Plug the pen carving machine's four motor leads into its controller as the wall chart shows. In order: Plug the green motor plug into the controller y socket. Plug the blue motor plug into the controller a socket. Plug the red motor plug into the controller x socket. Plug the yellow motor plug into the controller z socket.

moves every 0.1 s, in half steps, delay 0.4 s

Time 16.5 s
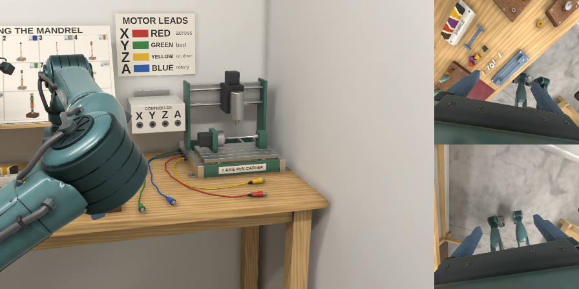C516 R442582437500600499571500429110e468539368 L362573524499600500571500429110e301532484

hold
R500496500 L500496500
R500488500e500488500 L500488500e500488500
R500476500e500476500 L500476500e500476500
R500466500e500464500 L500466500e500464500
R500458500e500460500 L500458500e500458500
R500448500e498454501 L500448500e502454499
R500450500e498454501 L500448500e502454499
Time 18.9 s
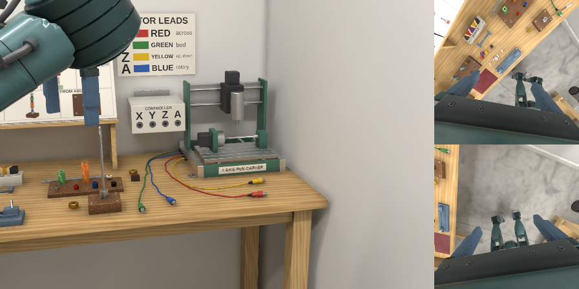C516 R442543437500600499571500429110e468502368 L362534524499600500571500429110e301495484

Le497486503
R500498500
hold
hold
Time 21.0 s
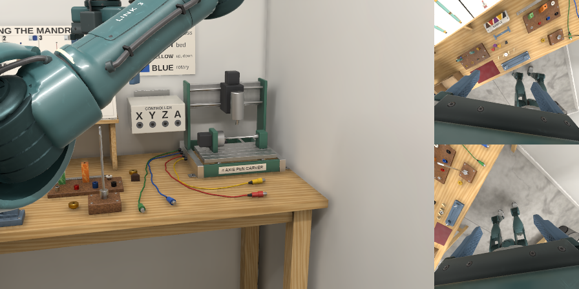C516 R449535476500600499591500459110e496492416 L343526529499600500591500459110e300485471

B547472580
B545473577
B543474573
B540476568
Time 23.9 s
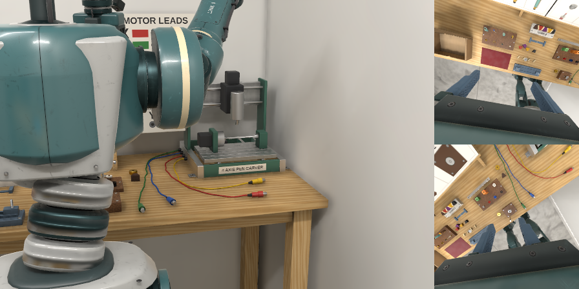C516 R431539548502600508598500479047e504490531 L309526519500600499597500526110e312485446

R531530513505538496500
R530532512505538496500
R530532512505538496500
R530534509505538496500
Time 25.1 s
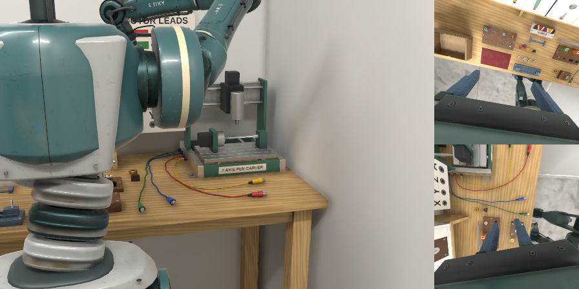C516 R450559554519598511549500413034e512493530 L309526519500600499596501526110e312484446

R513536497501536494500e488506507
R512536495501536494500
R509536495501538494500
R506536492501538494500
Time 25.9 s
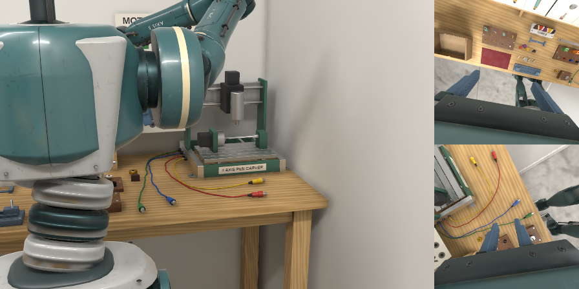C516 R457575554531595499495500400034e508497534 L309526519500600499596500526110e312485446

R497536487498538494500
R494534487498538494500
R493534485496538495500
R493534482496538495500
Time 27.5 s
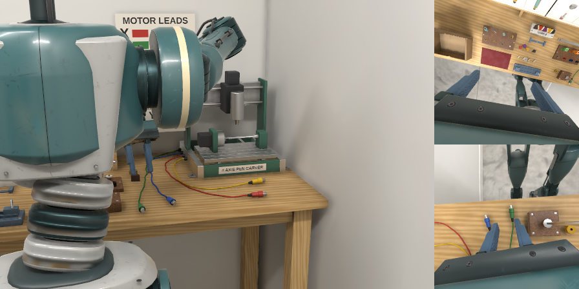C516 R452605540519587455408500462034e504520543 L309526519500600499596500526110e312484446

hold
hold
hold
R499502498
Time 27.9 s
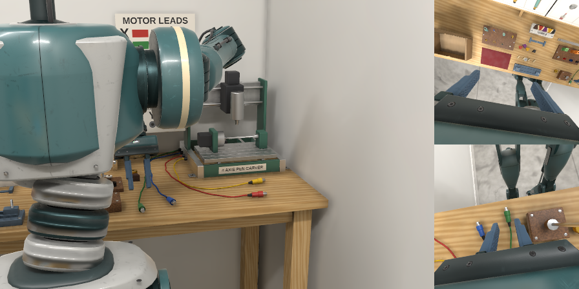C516 R452614537515587452405500470034e503525544 L309526519500600499596500526110e312484446

R499504496
R498508494e503514500
R498508494498500501500e512520498
R501510494e507520499
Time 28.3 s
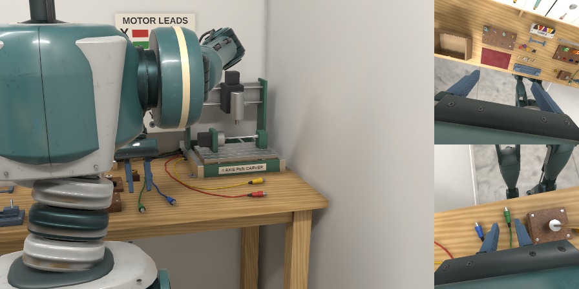C516 R452615537515587453405500470034e503525544 L309526519500600499596500526110e312484446

R501510494
R501510494
R501510494
R503510495
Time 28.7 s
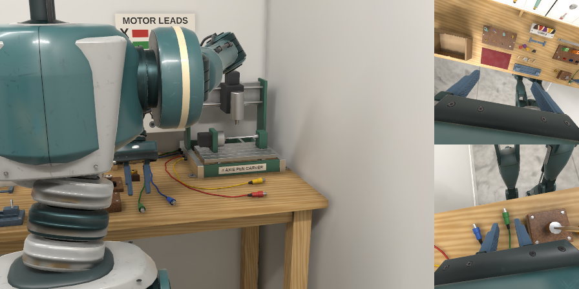C516 R451616536515587452405499470034e504528544 L309526519500600499597500526110e312484446

R503510495
R503510495
R501510494
R501510494
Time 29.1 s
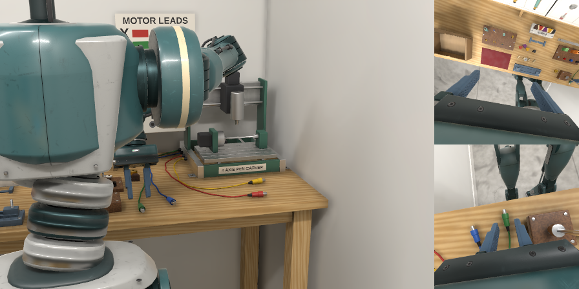C516 R451618534515586452405500470034e504530544 L309526519500600499596501526110e312484446

R501510494
R503510495
R503510495
R502510496
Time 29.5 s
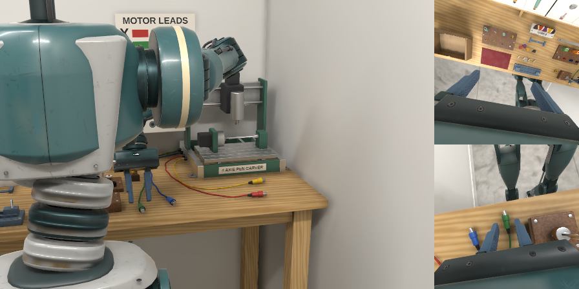C516 R452621533515586452405500470034e504531544 L309526519500600499596500526110e312484446

R501510494
R501510494
R502510493
R503512495
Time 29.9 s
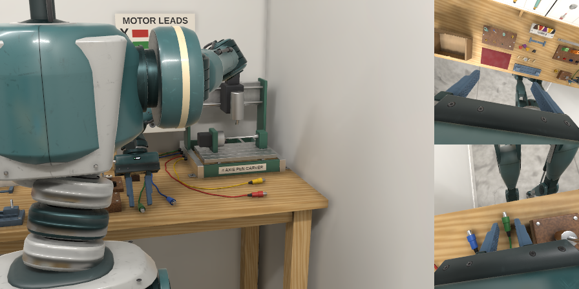C516 R452623532515586452405500470034e504532544 L309526519500600499596500526110e312484446

R500500500
hold
hold
hold
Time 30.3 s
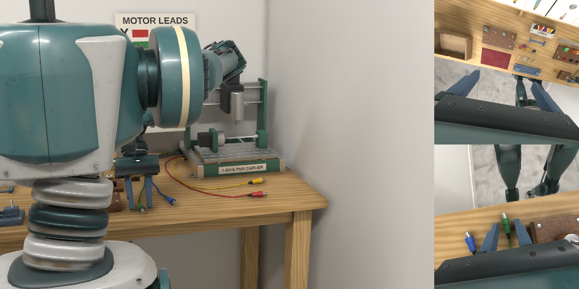C516 R453624531515587452405500470034e504533544 L309526519500600499597500526110e312484446

hold
hold
R500500500500502500467
hold
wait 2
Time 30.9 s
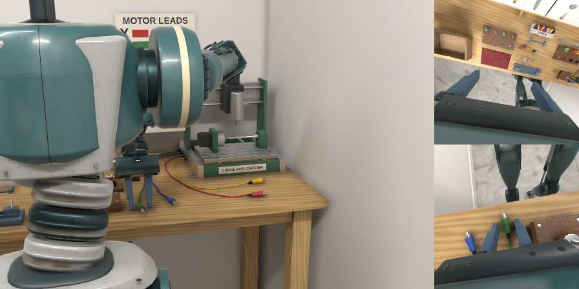C516 R453624531515586452405500470034e504533544 L309526519500600499596500526110e312484446

hold
hold
R503486500
R507462502
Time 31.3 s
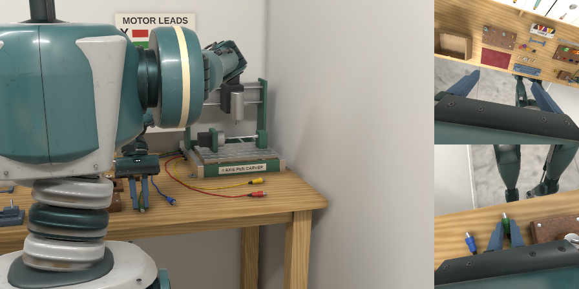C516 R453624531515586452404500471015e504533544 L309526519500600499596500526110e312484446

R514440504500494500500
R524426507500484500500
R530424509500474500500
R533430512500466500500
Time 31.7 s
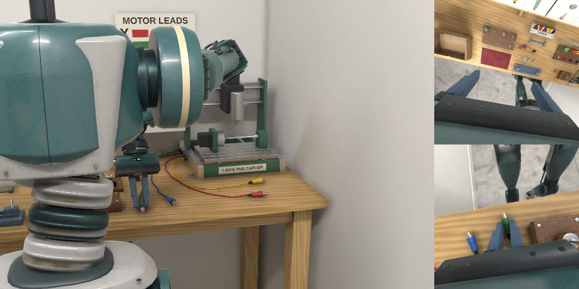C516 R453622531515587452404500471015e505532544 L309526519500600499596500526110e312484446

R535436515500462500500
R537438516502462499500
R538440518500462497500e511464488
R536444519499462498500e513464487
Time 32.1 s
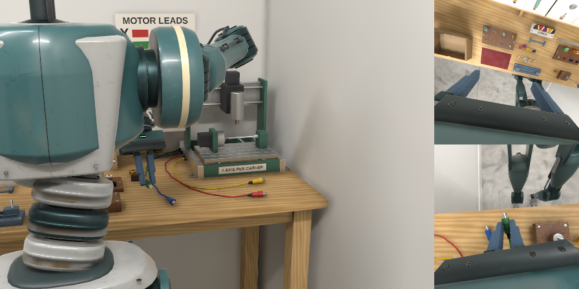C516 R458607533520587455409499458015e510524541 L309526519500600499597500526110e312484446

R536448522500462500500
R536450525500462500500
R536454525500462500500
R534456526500462500500
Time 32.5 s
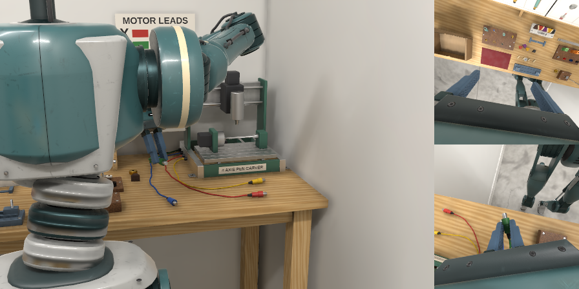C516 R466593537532587463425500434015e514516539 L309526519500600499596500526110e312484446

R531460529502460499500
R528462528502462499500
R527466530500462500500
R524470532500462500500
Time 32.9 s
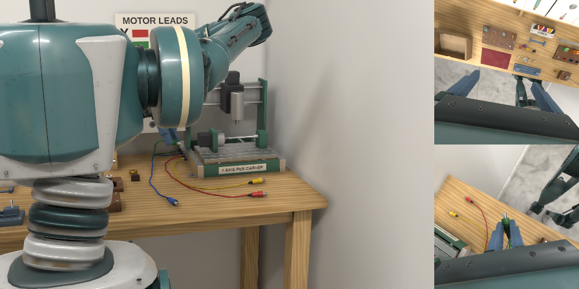C516 R474583542541587474447499415015e518511535 L309526519500600499596500526110e312484446

R522474533500462500500
R518476534500462500500e513488487
R515480534500462500500e513488487
R511482535502462499500e510490490
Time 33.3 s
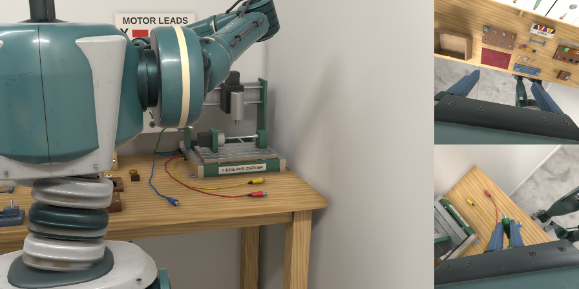C516 R480575549546588487473500404015e522508532 L309526519500600499596500526110e312484446

R508486535500462500500
R505490535500462500500
R501494536501462502500
R498496535501462502500
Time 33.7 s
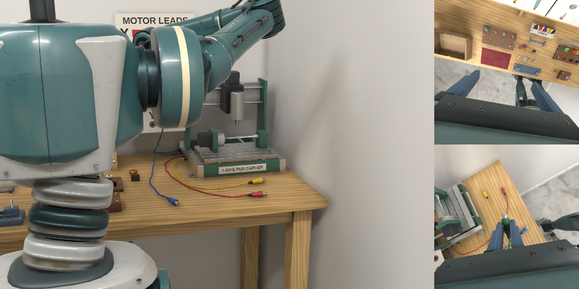C516 R483570556548588500501499400015e525506529 L309526519500600499596500526110e312484446

R495498535500462500500
R494500536500460500500
R491504536500462500500
R487506534501462502500
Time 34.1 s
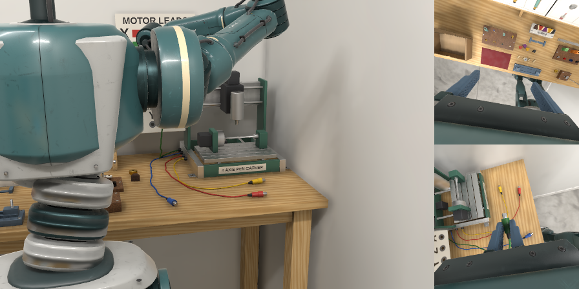C516 R484569564545588514529500404015e527505528 L309526519500600499597500526110e312484446

R484510534501462502500
R481512534500462500500e501504502
R479514535500462500500e497500503
R478514533500462500500
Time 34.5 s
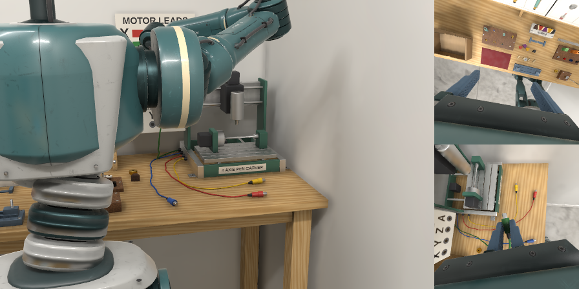C516 R482569572540588526555499417015e528507527 L309526519500600499596501526110e312484446

R476516530498462501500
R474518532498462501500
R473518530500462500500
R472520528500462500500
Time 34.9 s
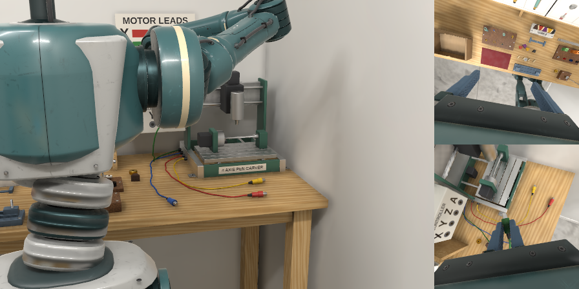C516 R478572579530588536577500436015e528507528 L309526519500600499597501526110e312484446

R472520528501462502500
R472522528501462502500
R472522526500462500500
R471522524500460500500
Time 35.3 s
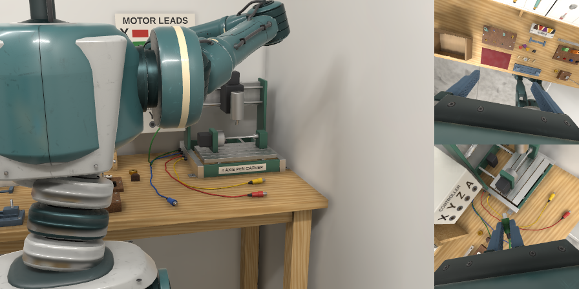C516 R473576585519589542592499460015e528510529 L309526519500600499596501526110e312484446

R471522524500460500500
R472522523500462500500
R471522521498464501500e489506509
R469524523500464500500
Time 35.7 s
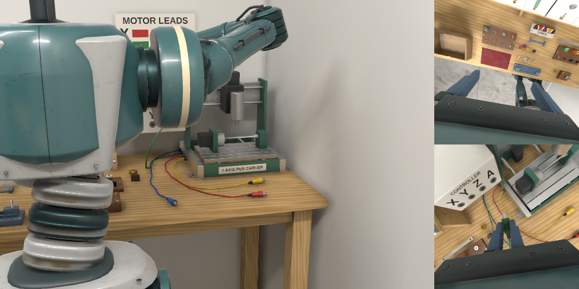C516 R467580591506589545599500487015e527512531 L309526519500600499596501526110e312484446

R469526531500472500500
R462532542500486500500
R466528546
R476516543
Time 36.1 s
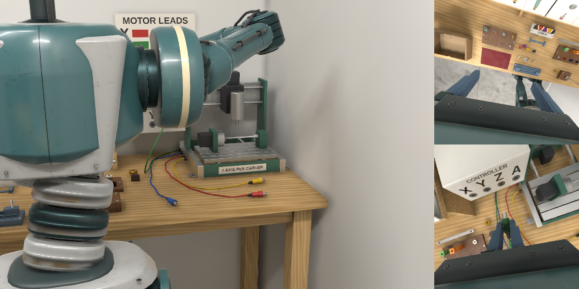C516 R460585596493589545599500515015e525515532 L309526519500600499597501526110e312484446

R490504529
R497500513
hold
hold
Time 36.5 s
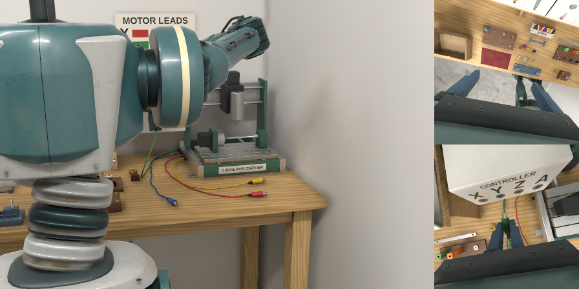C516 R453592605489589544597500525015e517518538 L308526519500600499596501526110e312484446

hold
R500498503
R499500506500498500500
R498500510
R499500511
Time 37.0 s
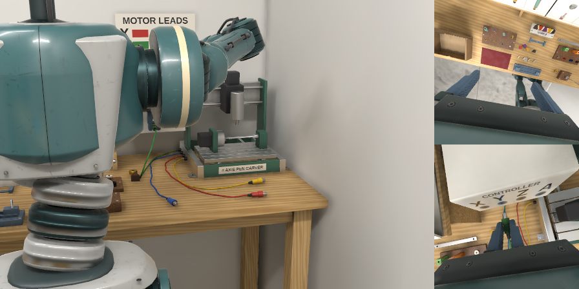C516 R452592607489589544597500525015e515519539 L309526519500600499597500526110e312484446

R498500510
R498502510
R496500511
R496500511
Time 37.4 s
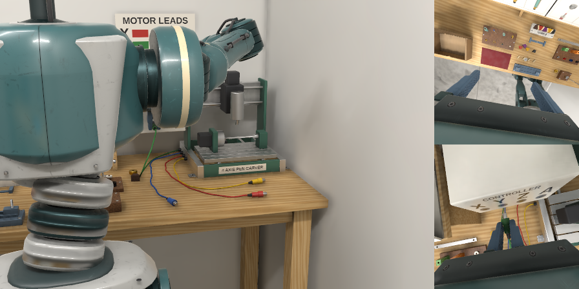C516 R452592609489589544597500526015e514519539 L309526519500600499596501526110e312484446

R499500511501498502500
R499500511
R499500511500500500500
R496500511
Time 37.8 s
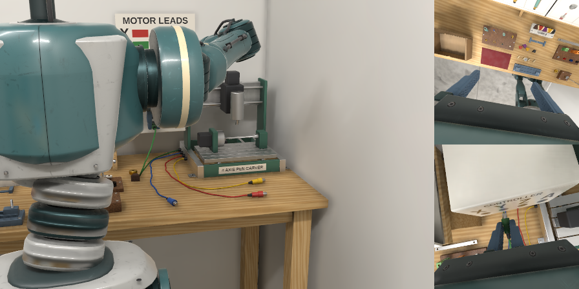C516 R451592611489589544597500526015e512520540 L309526519500600499596501526110e312484446

R496498511
R496500514
R496500517
R494500518
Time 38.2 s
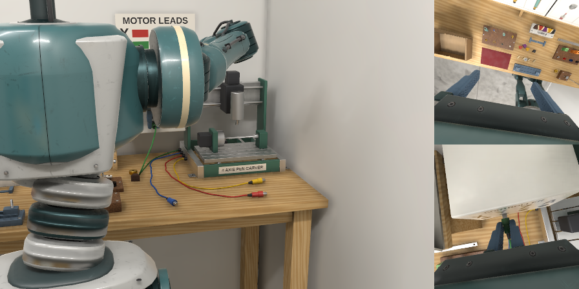C516 R451592614488589544596500526015e511521541 L309526519500600499597501526110e312484446

R494500521
R493500524
R493498524
R493498526
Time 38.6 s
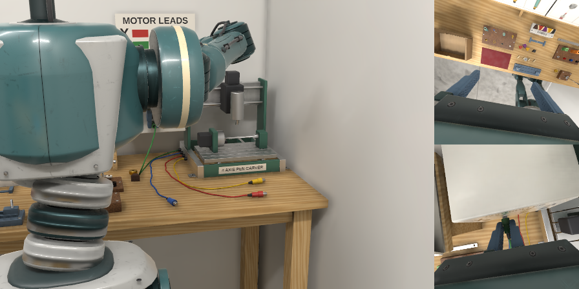C516 R451592615489590543597500526015e509521541 L309526519500600499597501526110e312484446

R500502503500500500500
R498500501504500502500
hold
R498500501
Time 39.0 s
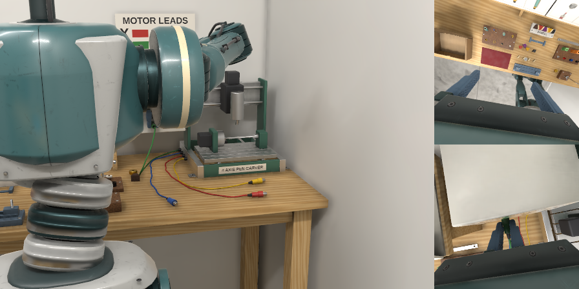C516 R450592616489590541597500526015e507522542 L309526519500600499597501526110e312484446

hold
hold
R499498498501500502500
R499498496
